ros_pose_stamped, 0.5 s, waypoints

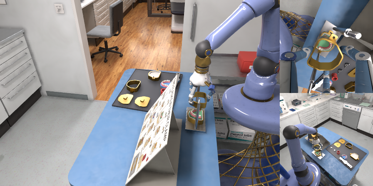R 371 174 141, 0 0 -100, 100 0 0, 77, tips 0 -46 146, 41 24 146, -40 23 146. Base. Camera 437 1065 779, 19 -80 -57, -98 -21 -4
pose: {position: {x: 0.3714, y: 0.1740, z: 0.1411}, orientation: {x: 0.706, y: 0.708, z: 0.000, w: 0.003}}
gripper: {position: 0.0766}
thumb: {thumb_x: 0.0000, thumb_y: -0.0458, thumb_z: 0.1464}
index: {index_x: 0.0407, index_y: 0.0240, index_z: 0.1464}
middle: {middle_x: -0.0395, middle_y: 0.0230, middle_z: 0.1464}
base: {forward: 0.0000, left: 0.0000, turn_left: 0.000}

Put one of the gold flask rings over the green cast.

pose: {position: {x: 0.3715, y: 0.1740, z: 0.0915}, orientation: {x: 0.706, y: 0.708, z: 0.002, w: 0.003}}
gripper: {position: 0.0616}
thumb: {thumb_x: 0.0000, thumb_y: -0.0182, thumb_z: 0.1394}
index: {index_x: 0.0074, index_y: 0.0041, index_z: 0.1347}
middle: {middle_x: -0.0065, middle_y: 0.0030, middle_z: 0.1344}
